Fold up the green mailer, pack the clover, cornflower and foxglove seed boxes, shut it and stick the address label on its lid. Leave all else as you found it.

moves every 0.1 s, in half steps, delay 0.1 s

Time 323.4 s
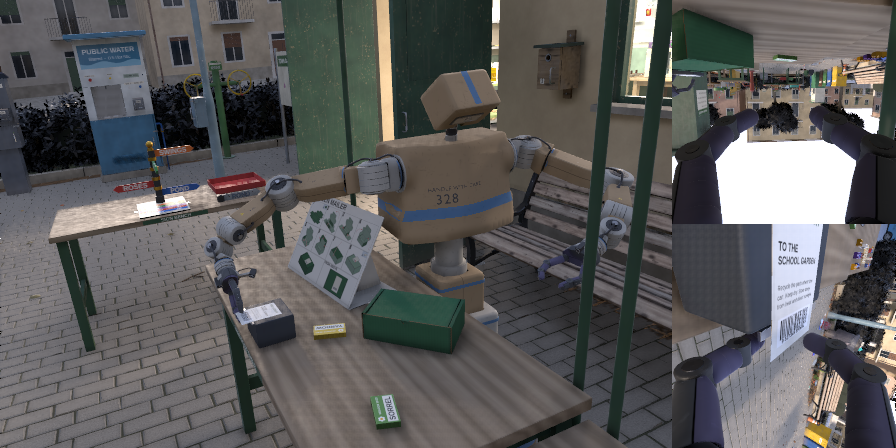C520 R420678565535553423522415452033t500475646i500525647e450613639 L629659544418531452552505414044t500531646i500470647e708624630

hold
Rt500506500i500495500
Rt500505500i500495500
Rt500505500i500495500
Rt500505500i500495500
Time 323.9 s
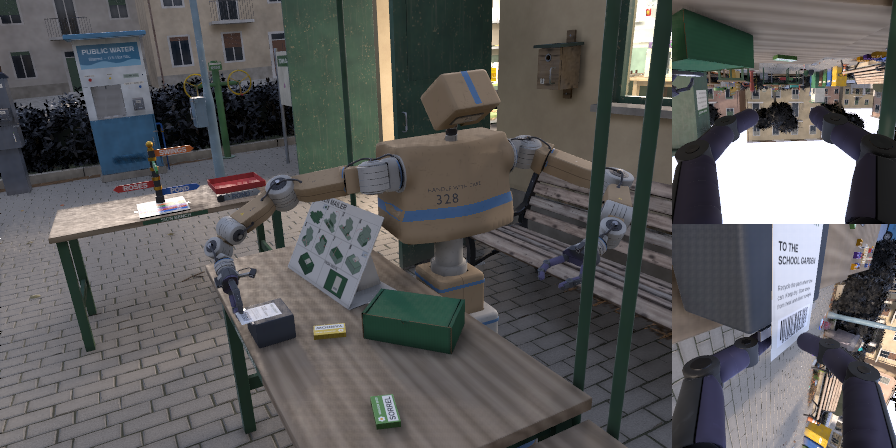C520 R420678565535553422522415452020t500482646i500518647e451613639 L629659544418531452552505414044t500531646i500470647e708624630

Rt500505500i500495500
Rt500505500i500495500
Rt500505500i500495500
Rt500505500i500495500
Rt500505500i500495500
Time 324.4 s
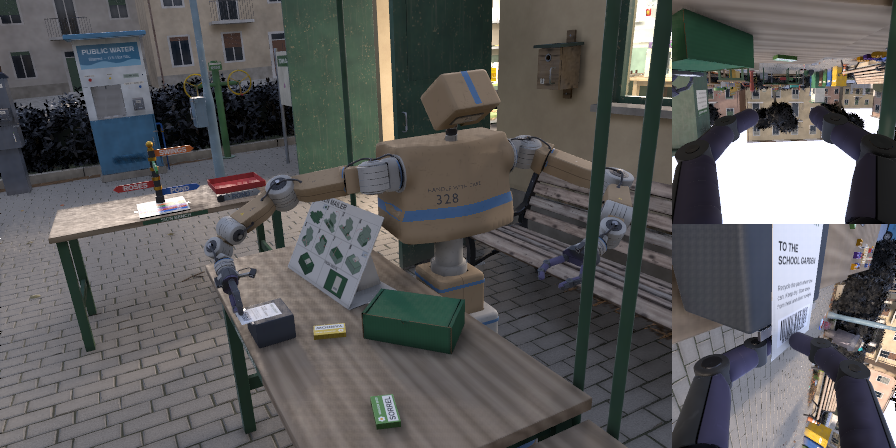C520 R420678565535553422522415452005t500490646i500511647e451613639 L629659544418531452552505414044t500531646i500470647e708624630

Rt500505500i500495500
Ri500495500
Rt500505497i500491496
R502496501t500510494i500483491
Rt500515491i500476486
